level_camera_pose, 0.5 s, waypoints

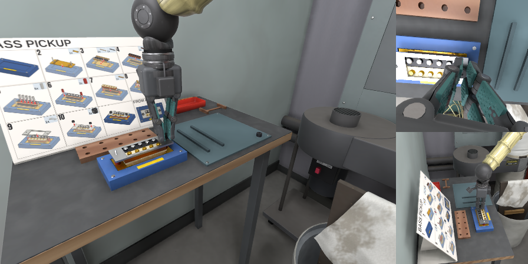R -79 207 432, 0 100 0, 91 0 42, 10. Camera 274, 0 44 90, 100 -1 0
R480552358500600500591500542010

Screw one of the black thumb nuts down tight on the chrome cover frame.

R480552358501600501572500431007
